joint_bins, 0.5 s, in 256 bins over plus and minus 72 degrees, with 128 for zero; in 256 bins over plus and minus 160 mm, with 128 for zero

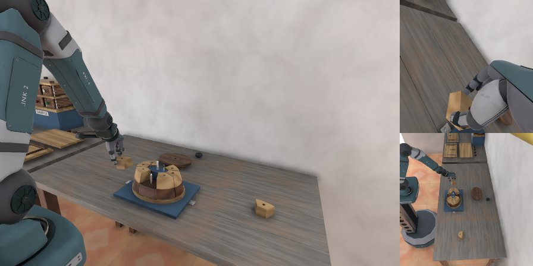R joints -18 17 130 -7 -3, 514 160 113, 6 -2 -100, 94 35 5, 22, tips 15 19 124, 16 68 125, 7 45 63. Torso joints 596. Base. Camera -93 -431 514, 88 33 -34, 36 -93 3

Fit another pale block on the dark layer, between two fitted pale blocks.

148 116 122 145 127 18 128 128 128 128 128 128 128 128 128 128 128 128 128
